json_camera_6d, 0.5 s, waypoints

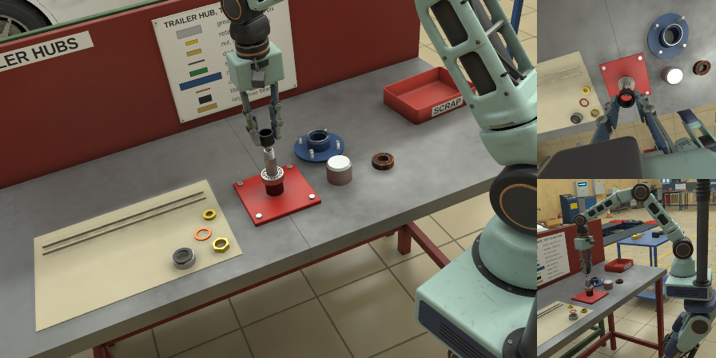R -6 -99 1072, 12 77 63, 92 -32 21, 33. Base. Camera 1619, -13 -77 -62
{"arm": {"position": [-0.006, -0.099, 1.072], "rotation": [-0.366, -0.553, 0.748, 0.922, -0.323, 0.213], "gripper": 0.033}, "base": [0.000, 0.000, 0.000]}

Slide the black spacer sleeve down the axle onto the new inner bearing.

{"arm": {"position": [0.000, -0.064, 1.102], "rotation": [-0.367, -0.555, 0.747, 0.922, -0.325, 0.211], "gripper": 0.000}, "base": [0.000, 0.000, 0.000]}
